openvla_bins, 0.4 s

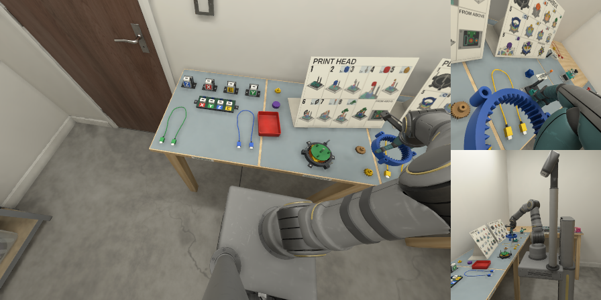R 570 -5 583, 1 47 88, 98 -19 9, 81, tips 13 -21 97, 18 99 99, 4 99 99. Base. Camera 686, 0 -47 -89

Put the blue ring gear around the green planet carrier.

131 130 128 128 128 128 255 128 128 128 128 128 128 128 128 128 135 143 128
